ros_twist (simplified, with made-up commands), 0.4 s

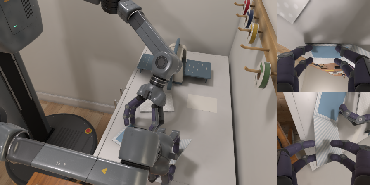R 781 -297 872, 24 49 -84, 2 86 51, 39, tips 22 -31 156, 22 27 154, -22 27 154, -22 -27 154. L 646 -163 833, -24 -52 -82, 91 -41 -1, 70, tips 22 45 176, 22 -44 176, -22 -44 176, -22 44 176. Camera 793 -711 1512, -19 72 -66, 97 26 0

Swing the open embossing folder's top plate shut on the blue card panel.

right_twist: {linear: {x: -0.077, y: 0.032, z: 0.077}, angular: {x: -0.23, y: -0.11, z: 0.59}}
right_gripper: {position: 0.044}
right_thumb: {thumb_x: 0.000, thumb_y: -0.005, thumb_z: 0.001}
right_index: {index_x: 0.000, index_y: 0.008, index_z: 0.002}
right_middle: {middle_x: 0.000, middle_y: 0.007, middle_z: 0.002}
right_ring: {ring_x: 0.000, ring_y: -0.008, ring_z: 0.002}
left_twist: {linear: {x: 0.000, y: 0.001, z: 0.002}, angular: {x: 0.00, y: 0.00, z: 0.00}}
left_gripper: {position: 0.073}
left_thumb: {thumb_x: 0.000, thumb_y: 0.000, thumb_z: 0.000}
left_index: {index_x: 0.000, index_y: -0.003, index_z: 0.000}
left_middle: {middle_x: 0.000, middle_y: 0.000, middle_z: 0.000}
left_ring: {ring_x: 0.000, ring_y: 0.000, ring_z: 0.000}
